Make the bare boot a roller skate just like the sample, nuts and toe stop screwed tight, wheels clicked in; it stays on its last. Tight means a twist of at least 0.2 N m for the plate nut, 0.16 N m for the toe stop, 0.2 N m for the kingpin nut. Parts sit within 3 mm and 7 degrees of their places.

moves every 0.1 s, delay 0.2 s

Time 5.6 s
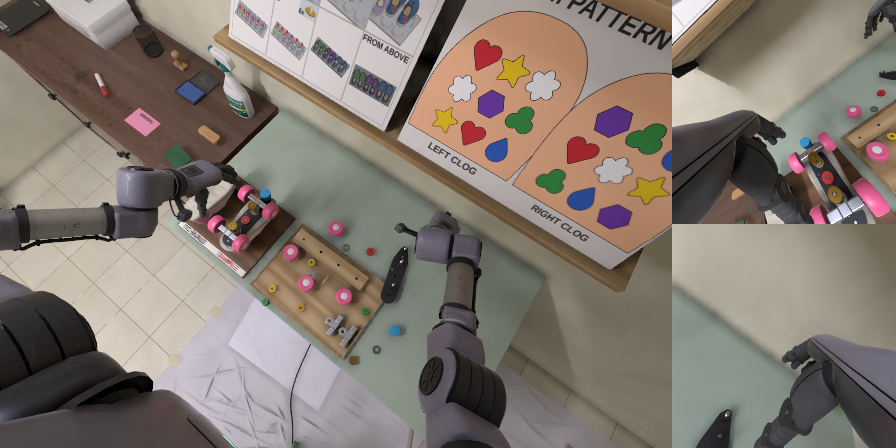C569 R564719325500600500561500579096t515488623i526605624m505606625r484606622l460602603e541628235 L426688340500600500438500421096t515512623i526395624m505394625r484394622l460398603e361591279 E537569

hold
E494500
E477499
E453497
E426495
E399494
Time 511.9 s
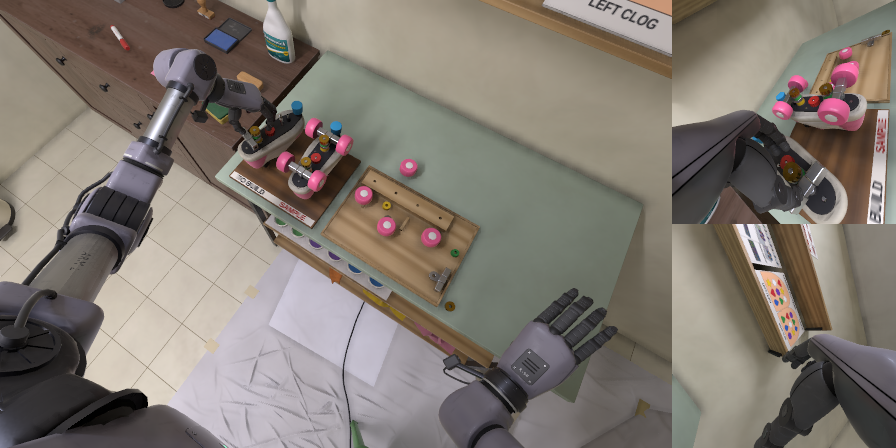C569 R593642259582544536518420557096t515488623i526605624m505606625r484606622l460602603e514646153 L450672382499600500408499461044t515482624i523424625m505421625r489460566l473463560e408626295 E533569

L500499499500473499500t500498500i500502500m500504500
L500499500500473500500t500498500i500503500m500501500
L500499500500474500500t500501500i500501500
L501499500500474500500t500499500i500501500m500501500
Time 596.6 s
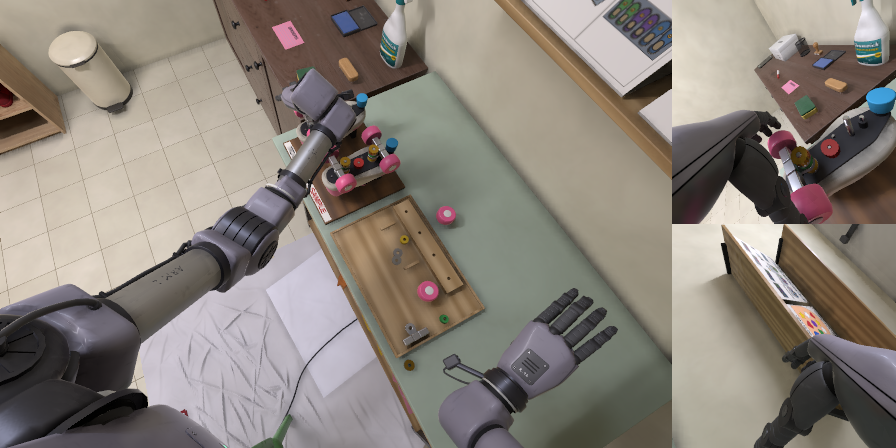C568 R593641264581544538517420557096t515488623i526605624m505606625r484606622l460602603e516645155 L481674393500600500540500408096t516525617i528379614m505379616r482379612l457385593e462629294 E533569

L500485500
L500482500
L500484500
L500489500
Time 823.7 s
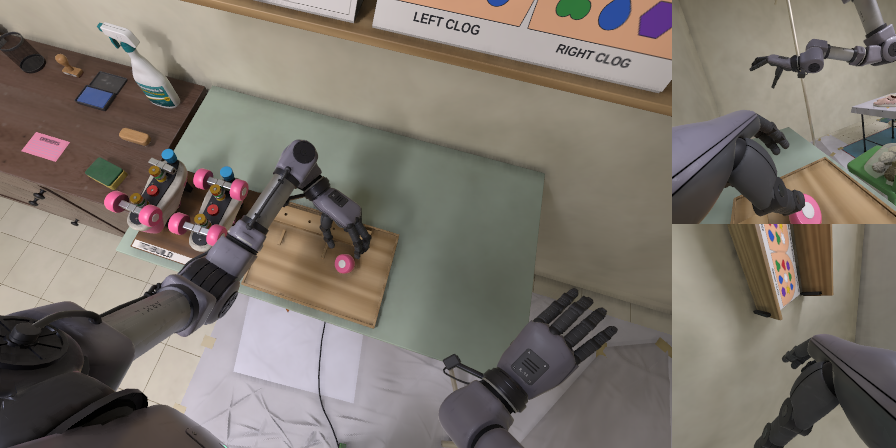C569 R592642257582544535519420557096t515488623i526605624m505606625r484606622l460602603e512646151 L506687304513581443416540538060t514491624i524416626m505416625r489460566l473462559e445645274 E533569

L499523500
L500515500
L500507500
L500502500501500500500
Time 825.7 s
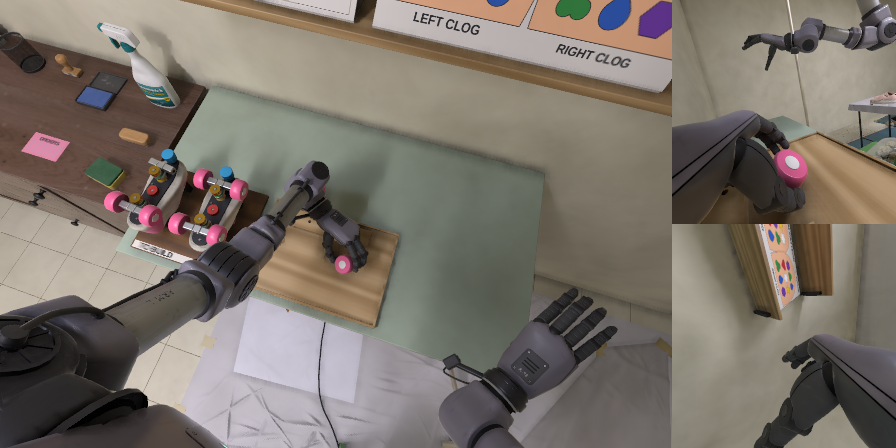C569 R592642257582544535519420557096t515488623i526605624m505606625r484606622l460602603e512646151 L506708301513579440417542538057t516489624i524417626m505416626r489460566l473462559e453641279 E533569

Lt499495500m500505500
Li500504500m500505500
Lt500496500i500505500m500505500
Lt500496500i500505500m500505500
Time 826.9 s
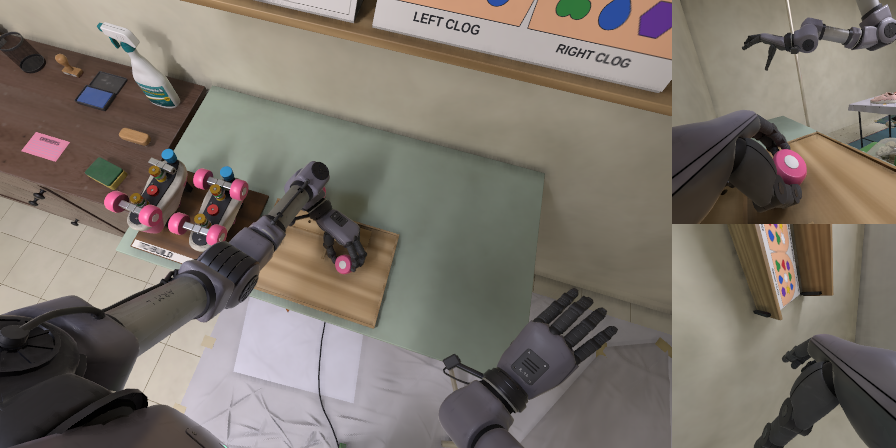C569 R592642257582544535519420557096t515488623i526605624m505606625r484606622l460602603e512646151 L506708301513579440417542538044t514483624i523424625m505424625r489460562l473462556e453641279 E533569

L493479503503497502500r500500497l500500498
L485472506506492504500
L475466509509488507500r500499497l500499498
L469462512512485509500
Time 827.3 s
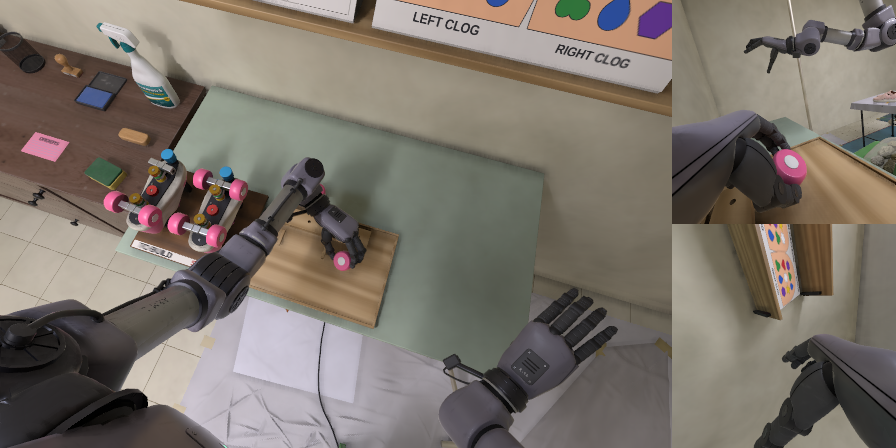C569 R593639262582544537518420557096t515488623i526605624m505606625r484606622l460602603e515644155 L504696307514583445413537534044t514483624i523424625m505424625r489460559l473462554e444643275 E533569

L466459514514483509500
L463456515515481510500t503478495r500499499l500499498
L461455515516480511500
L461455516516480511500
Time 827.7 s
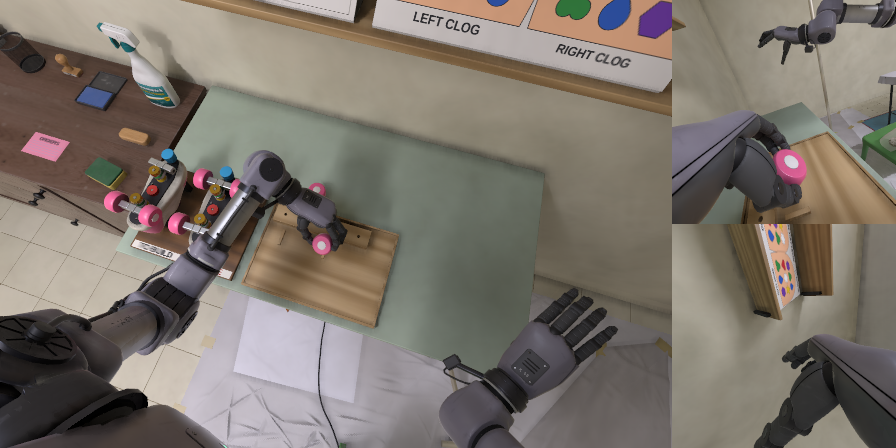C569 R592642257582544536519420557096t515488623i526605624m505606625r484606622l460602603e513646151 L489682310512594468403518518044t515483624i523424625m505424625r488459557l473461552e418647264 E533569

L461460517515480512500r500499499l500499499
L459468519514480513500
L455478521513480514500
L450490524512481516500
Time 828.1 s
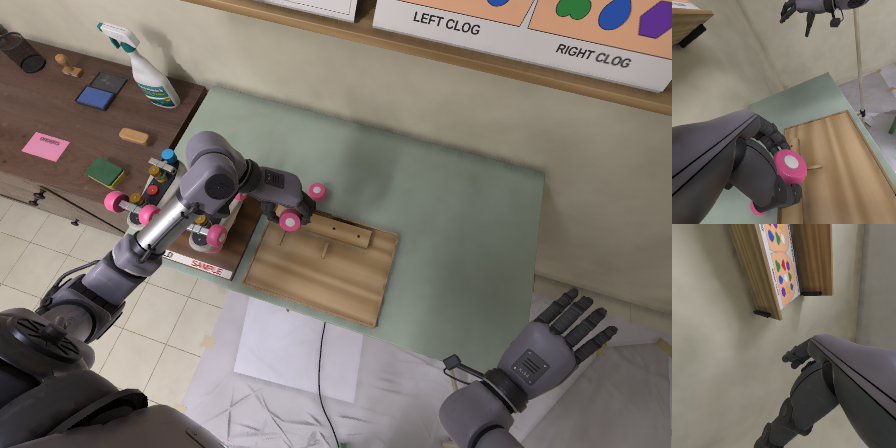C569 R592642257582544536519420557096t515488623i526605624m505606625r484606622l460602603e513646151 L471665319500600493401499489044t515482624i523424625m505424625r488457556l472460551e391634266 E533569

L448498526510481517500
L450501526507481518500
L449501527505480519500
L447501528504479520500
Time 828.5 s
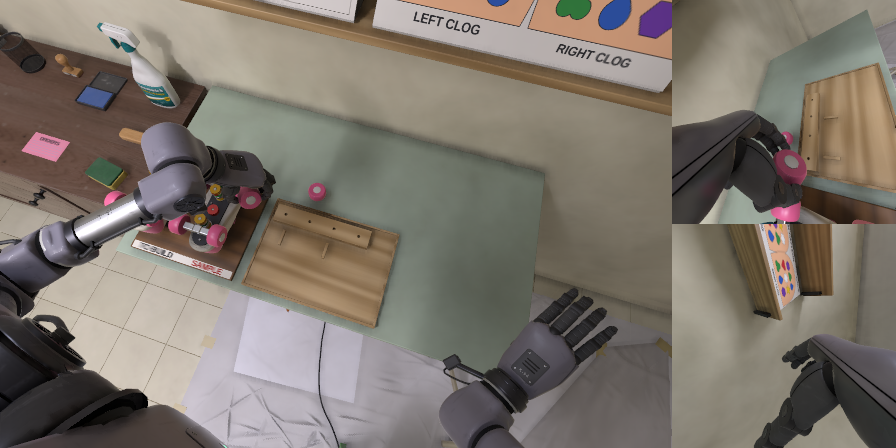C569 R592642257582544536519420557096t515488623i526605624m505606625r484606622l460602603e513646151 L448662330475597504411479460044t515482624i523423625m505424625r488457556l472460550e373615271 E533569

L446501528502480521500
L447502529501481521500
L451502526501482519500
L458501521500485516500
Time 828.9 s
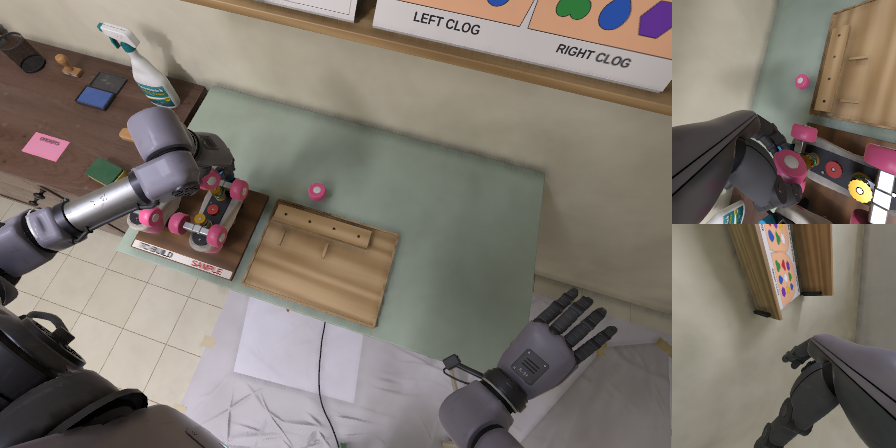C569 R592642257582544535519420557096t515488623i526605624m505606625r484606622l460602603e513646151 L424662342448585496437458435044t515482624i523423625m505424625r488457556l472460550e374614274 E533569

L467501517500488513500
L478501511500492509500
L488502505499496506500
hold
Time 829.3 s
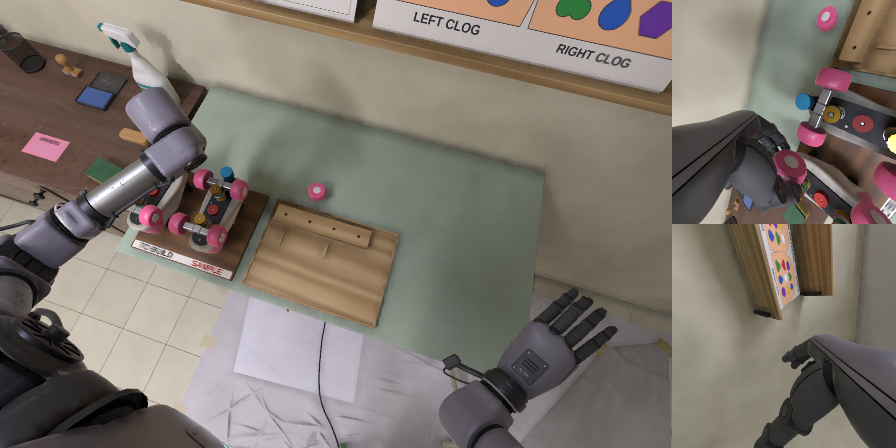C569 R592642257582544535519420557096t515488623i526605624m505606625r484606622l460602603e512646151 L410662350435575485459449424044t515482624i523423625m505424625r488457556l472460550e381620276 E533569

L499500501500500501500
L500500500
hold
L500503500
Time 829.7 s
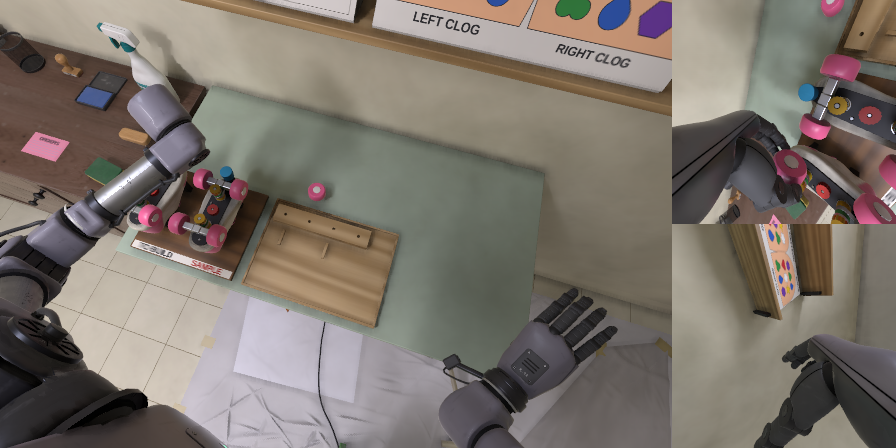C569 R592642257582544535519420557096t515488623i526605624m505606625r484606622l460602603e512646151 L408662350433573484461448424044t515482624i523423625m505424625r488457556l472460550e382622276 E533569

L500508500
L500516500500501501500
L501523500500502501500
L501526501
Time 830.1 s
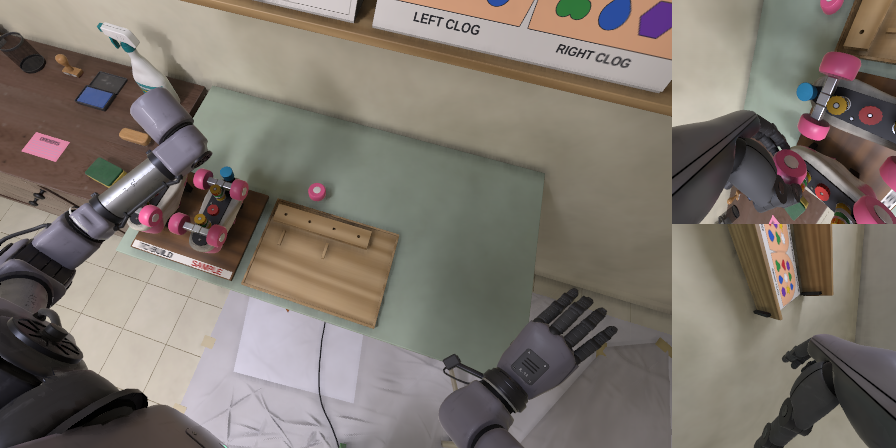C569 R592642257582544535519420557096t515488623i526605624m505606625r484606622l460602603e512646151 L408666350433572484461447425044t515482624i523423625m505424625r488457556l472460550e385625275 E533569

L500525501500502501500
L500519501
L500513500
L500508500
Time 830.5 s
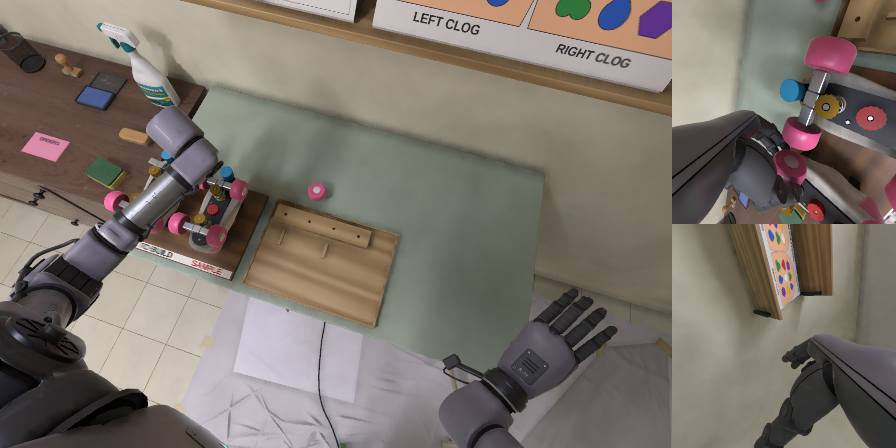C569 R592642257582544535519420557096t515488623i526605624m505606625r484606622l460602603e512646151 L408676351432572486460447426044t515482624i523423625m505424625r488457556l472460550e391632271 E533569

hold
hold
hold
hold
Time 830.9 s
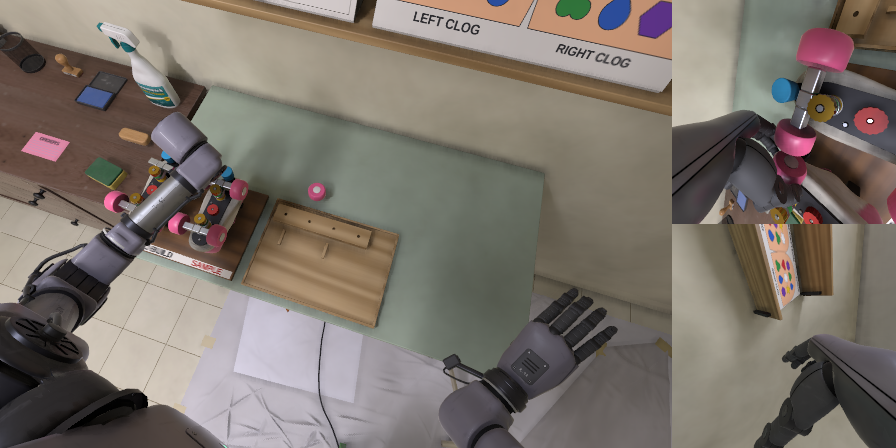C569 R592642257582544535519420557096t515488623i526605624m505606625r484606622l460602603e512646151 L408678351432572486460447426044t515482624i523423625m505424625r488457556l472460550e392633270 E533569

hold
L499500500
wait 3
L499499501
L497499501
L496500502
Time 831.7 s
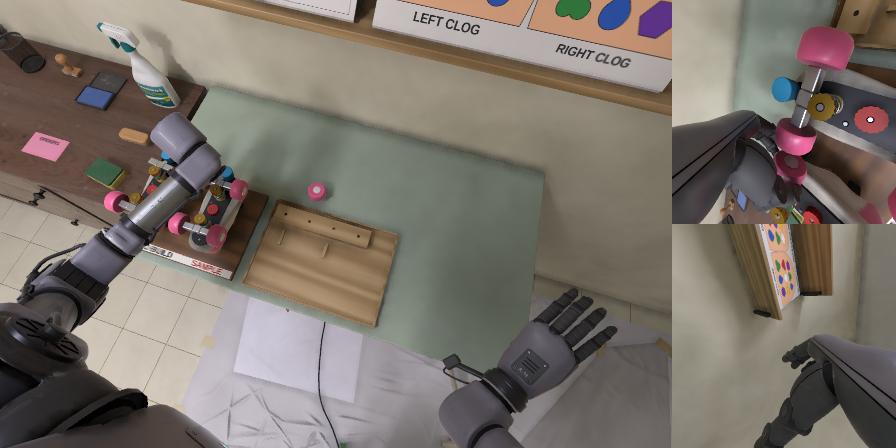C569 R592642257582544535519420557096t515488623i526605624m505606625r484606622l460602603e512646151 L408678351432572486460447426044t515482624i523423625m505424625r488457556l472460550e392633270 E533569

L495500502
L495500502
L495501502
L497501501
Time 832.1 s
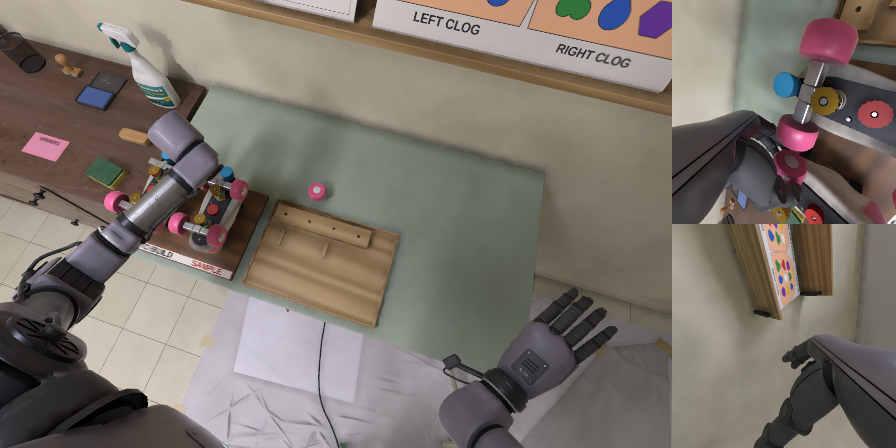C569 R592642257582544535519420557096t515488623i526605624m505606625r484606622l460602603e512646151 L406678351432572486460447426044t515482624i523423625m505424625r488457556l472460550e390631271 E533569

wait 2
Lt501489498i500506499m500505499
Lt501500500i500501500m500501500
Lt500501500i500499500m500499500
Li500499500
Lt499500500i500499500m500499500
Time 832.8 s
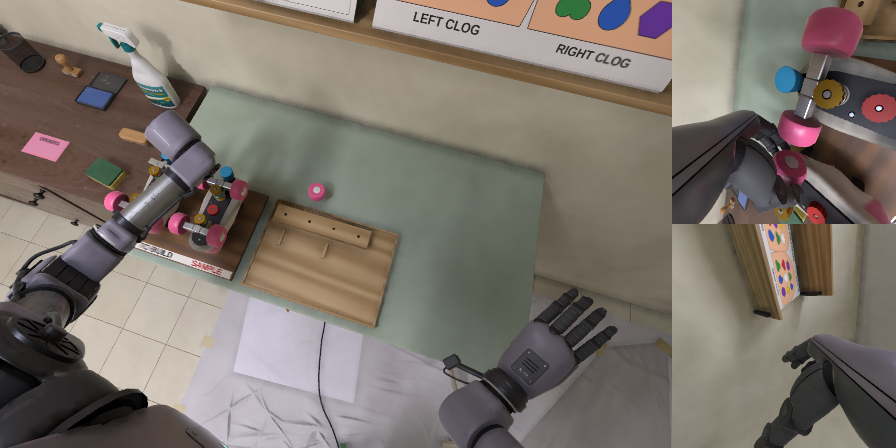C569 R592642257582544535519420557096t515488623i526605624m505606625r484606622l460602603e512646151 L405678352432572486460447426048t515485624i523422625m505423625r488457556l472460550e390631271 E533569

Lt500501500i500499500m500499500
Lt500504500i500495500m500495500r500500501
Lt500505500i500496500m500495500r500502505l500501504
Lt500503500i500498500m500497500r500503506l501502506
Lr500502507l501502506
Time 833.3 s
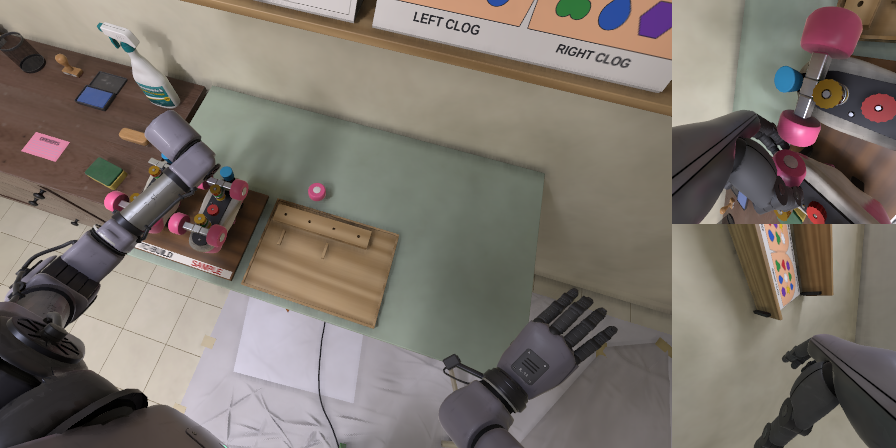C569 R592642257582544535519420557096t515488623i526605624m505606625r484606622l460602603e512646151 L405678352432572486460447426055t515488624i524418625m505419625r488458557l472460551e389631271 E533569

Lt500499500r500501505l500501504
Lr500500504l500501503
L501495501
L503489501l500500502
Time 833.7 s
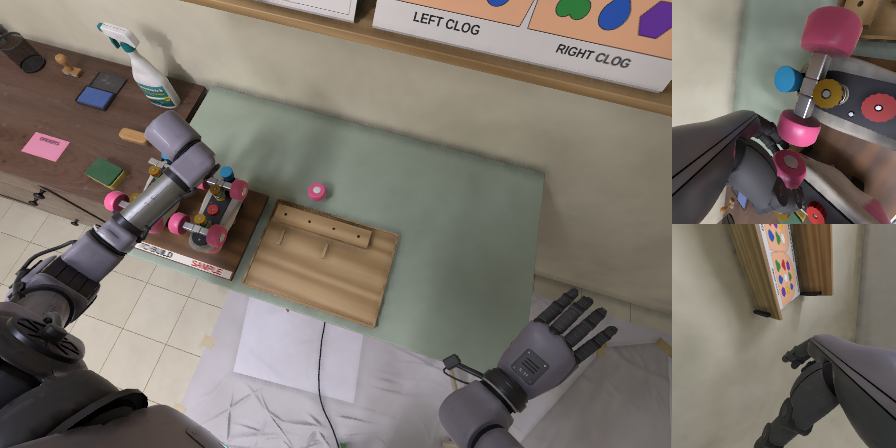C569 R592642257582544535519420557096t515488623i526605624m505606625r484606622l460602603e512646151 L405678352432572486460447426055t515489624i524418625m505418625r489460565l473462558e389631271 E533569

L505482502r500500501
L507476501
L514476501502503499500
L524479499504507499500
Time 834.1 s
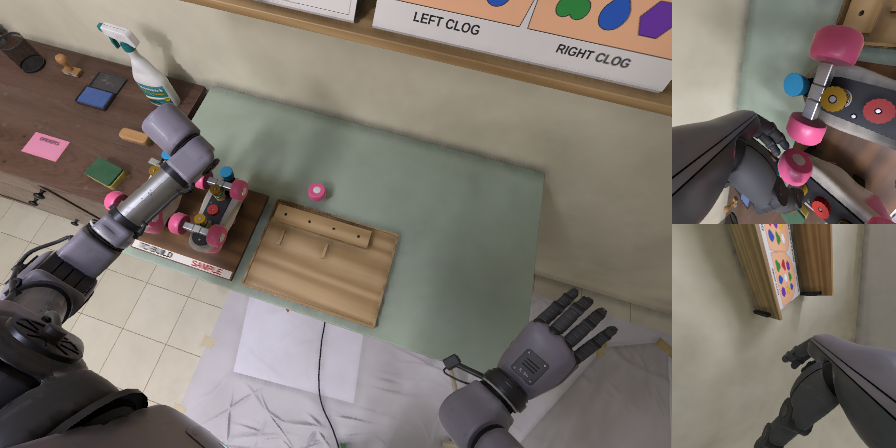C569 R592642257582544535519420557096t515488623i526605624m505606625r484606622l460602603e512646151 L407671352432572486460447425055t515488624i524418625m505418625r489460566l473462560e388629273 E533569

L538486497506511498500
L550495496508514498500
L558499496510515497500
L560500496510516497500
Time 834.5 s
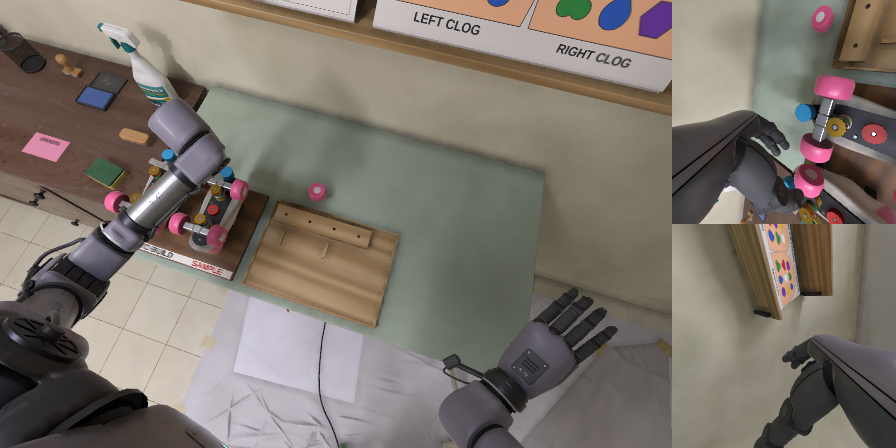C569 R592642257582544535519420557096t515488623i526605624m505606625r484606622l460602603e512646151 L423665352433574503447455428055t515488624i524418625m505418625r489460566l473462560e398637270 E533569

L559501496509516497500
L559502496509516495500
L557509496509517494500
L552520497509517494500
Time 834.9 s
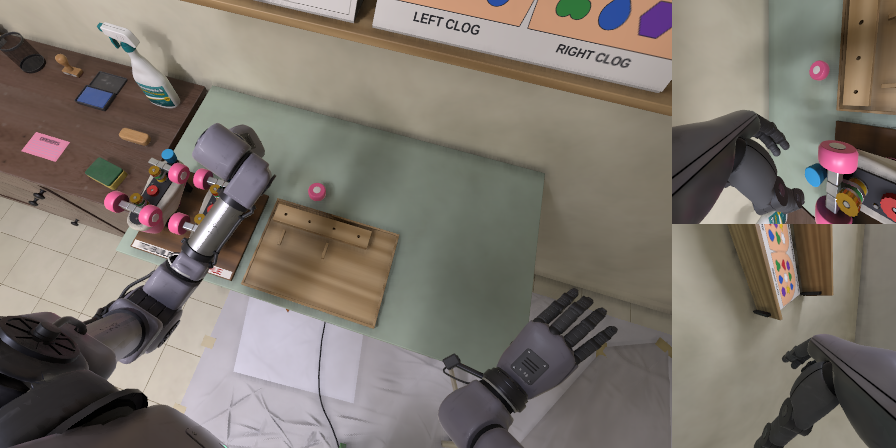C569 R592642257583544535519420557096t515488623i526605624m505606625r484606622l460602603e512646151 L449665351442576529428469438055t515488624i524418625m505418625r489460566l473462560e424649259 E533569

L546532496509517493500
L540541496509516493500
L535547496508516492500
L533548497507516492500
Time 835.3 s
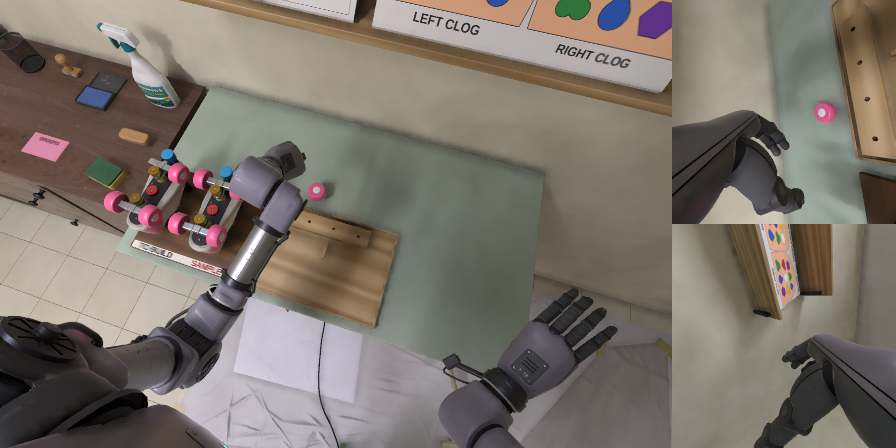C569 R592642257582544535519420557096t515488623i526605624m505606625r484606622l460602603e512646151 L471677350459575552412483455055t515488624i524418625m505418625r489460566l473462560e437652245 E533569

L529543498507514493500
L524538497505512493500
L518530498504510495500
L512521499503507497500
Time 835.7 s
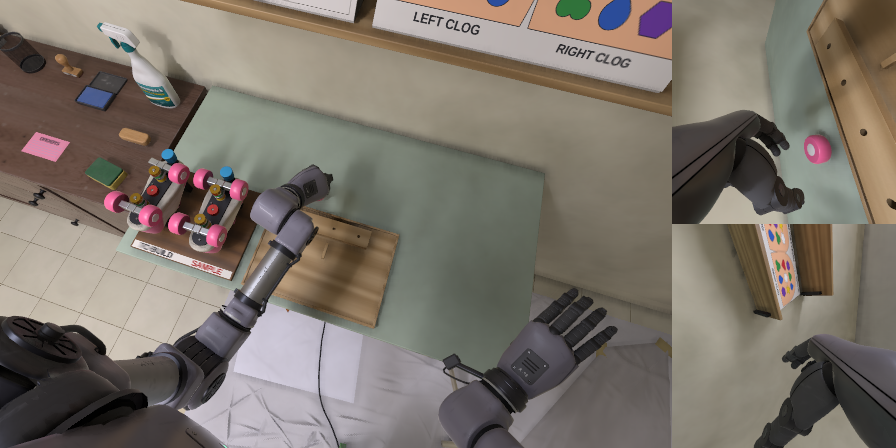C569 R592642257582544535519420557096t515488623i526605624m505606625r484606622l460602603e512646151 L485695349479572566404496474055t515488624i524418625m505418625r489460566l473462560e440652240 E533569

L506512499501504498500
hold
L499501500500500499500
hold
